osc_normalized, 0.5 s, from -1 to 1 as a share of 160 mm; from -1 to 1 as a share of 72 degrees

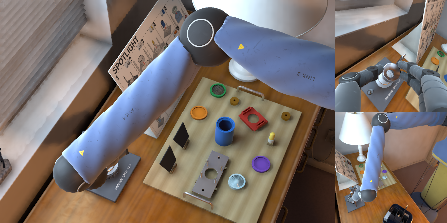R 913 -268 902, 30 -64 -71, -79 -58 19, 38, tips 0 -31 176, 15 26 177, -15 32 178. Base. Camera 406 408 2222, 24 -53 -81, -92 -39 -1

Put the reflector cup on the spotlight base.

[0.006, -0.001, -0.071, -0.005, -0.001, -0.004, 0.70, 0.000, 0.000, 0.000, 0.000, 0.000, 0.000, 0.000, 0.000, 0.000, 0.000, 0.000, 0.000]
